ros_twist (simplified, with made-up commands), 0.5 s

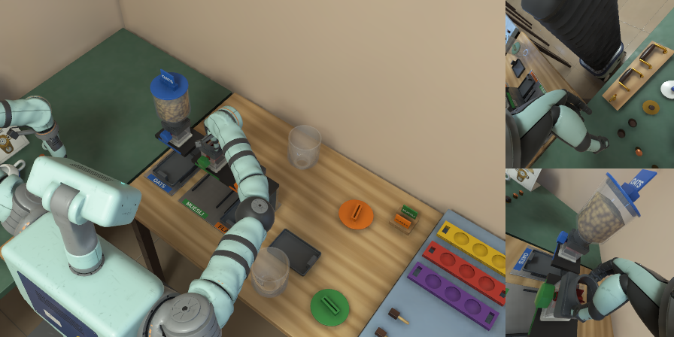R 592 137 244, 0 0 -100, 55 83 0, 51, tips 14 9 104, 17 72 106, 3 72 106. L 289 498 220, 7 54 -84, 4 84 54, 31, tips 13 -9 104, 12 -69 105, 5 -37 62. Base. Camera -165 -556 1478, 48 35 -80, 58 -81 -1

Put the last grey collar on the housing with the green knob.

right_twist: {linear: {x: 0.001, y: 0.000, z: -0.023}, angular: {x: 0.00, y: 0.00, z: 0.00}}
right_gripper: {position: 0.036}
right_thumb: {thumb_x: 0.000, thumb_y: 0.000, thumb_z: 0.000}
right_index: {index_x: 0.000, index_y: 0.000, index_z: 0.000}
right_middle: {middle_x: 0.000, middle_y: 0.000, middle_z: 0.000}
left_twist: {linear: {x: 0.000, y: 0.000, z: 0.000}, angular: {x: 0.00, y: 0.00, z: 0.00}}
left_gripper: {position: 0.031}
left_thumb: {thumb_x: 0.000, thumb_y: 0.000, thumb_z: 0.000}
left_index: {index_x: 0.000, index_y: 0.000, index_z: 0.000}
left_middle: {middle_x: 0.000, middle_y: 0.000, middle_z: 0.000}
cmd_vel: {linear: {x: 0.000, y: 0.000}, angular: {z: 0.000}}
